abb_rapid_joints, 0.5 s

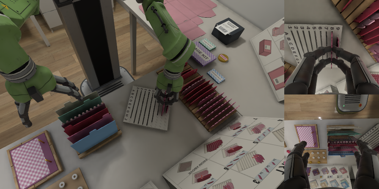R joints 19 -26 86 48 128 138 19, 453 -324 230, 0 0 -100, 0 100 0, 126, tips 18 -74 147, 18 74 147, -18 74 147, -18 -74 147. L joints -18 19 10 64 36 -106 -84, 554 35 67, 8 -7 -99, 72 70 1, 0, tips 18 6 145, 18 -6 145, -18 -5 145, -18 6 145. Torso joints 841. Base. Camera 764 -247 654, -41 31 -86, 56 83 4
T_ROB_R: MoveAbsJ [18.7,-26.0,85.8,48.1,127.5,138.0,18.9], vmax, fine, tool0;
T_ROB_R: g_MoveTo 126.1;
T_ROB_R: Set_thumb [18.4,-73.8,146.7];
T_ROB_R: Set_index [18.4,73.7,146.7];
T_ROB_R: Set_middle [-18.4,73.7,146.7];
T_ROB_R: Set_ring [-18.4,-73.7,146.7];
T_ROB_L: MoveAbsJ [-17.9,18.9,10.0,63.9,35.5,-105.6,-84.5], vmax, fine, tool0;
T_ROB_L: g_MoveTo 0.0;
T_ROB_L: Set_thumb [18.4,5.6,145.4];
T_ROB_L: Set_index [18.4,-5.7,144.8];
T_ROB_L: Set_middle [-18.4,-5.3,145.2];
T_ROB_L: Set_ring [-18.4,6.1,144.7];
Set_torso [841.3];
Set_base [0.0,0.0,0.0];

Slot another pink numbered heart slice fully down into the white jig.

T_ROB_L: MoveAbsJ [-17.9,19.8,8.8,62.4,34.2,-102.9,-85.7], vmax, fine, tool0;
T_ROB_L: Set_thumb [18.4,-24.8,123.9];
T_ROB_L: Set_index [18.4,36.3,109.8];
T_ROB_L: Set_middle [-18.4,34.7,113.2];
T_ROB_L: Set_ring [-18.4,-34.9,112.7];
Set_base [0.2,0.1,0.0];
